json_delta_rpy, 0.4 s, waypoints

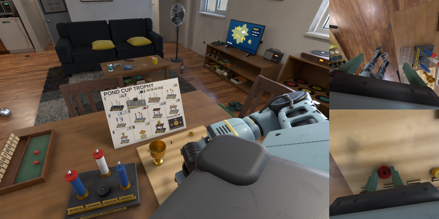R 278 -361 778, 0 0 -100, -31 -95 0, 34. L 298 261 1200, 0 1 -100, 64 -77 -1, 110. Base. Head -46 37. Camera 123 -63 1415, 56 -57 -60, -72 -70 0

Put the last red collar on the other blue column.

{"right": {"position": {"x": 63.0, "y": 54.4, "z": 110.5}, "rotation": {"roll": 0.0, "pitch": -0.4, "yaw": 4.9}, "grip": 0.00}, "left": {"position": {"x": -0.2, "y": 0.1, "z": 0.2}}, "base": {"forward": -0.1, "left": -0.1, "turn_left": 0.0}}
